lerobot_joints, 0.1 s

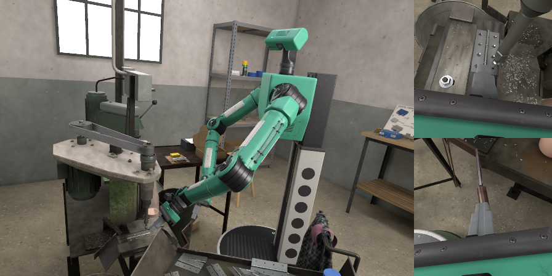R joints 51 5 -125 68 -19 -13 -94, 433 136 49, 21 67 -71, 96 -29 1, 0. L joints 39 42 -89 81 -8 -66 -61, 590 370 116, 65 43 -63, 56 -83 2, 0. Torso joints 652. Base. Camera 325 1344 836, 6 -96 -27, -99 -9 9
{"right_j1.pos": 50.7, "right_j2.pos": 4.7, "right_j3.pos": -124.9, "right_j4.pos": 68.3, "right_j5.pos": -18.6, "right_j6.pos": -12.8, "right_j7.pos": -94.1, "right_grip.pos": 0, "left_j1.pos": 38.5, "left_j2.pos": 41.7, "left_j3.pos": -89.4, "left_j4.pos": 81.4, "left_j5.pos": -7.5, "left_j6.pos": -65.5, "left_j7.pos": -60.5, "left_grip.pos": 0, "t1.pos": 652.0, "forward.pos": 0.0, "left.pos": 0.0, "turn_left.pos": 0.0}

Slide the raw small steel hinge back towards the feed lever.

{"right_j1.pos": 45.8, "right_j2.pos": 3.5, "right_j3.pos": -121.6, "right_j4.pos": 61.0, "right_j5.pos": -22.4, "right_j6.pos": -9.0, "right_j7.pos": -94.5, "right_grip.pos": 0, "left_j1.pos": 38.8, "left_j2.pos": 42.5, "left_j3.pos": -89.2, "left_j4.pos": 83.2, "left_j5.pos": -7.1, "left_j6.pos": -66.5, "left_j7.pos": -61.1, "left_grip.pos": 0, "t1.pos": 651.4, "forward.pos": 0.0, "left.pos": 0.2, "turn_left.pos": 0.0}
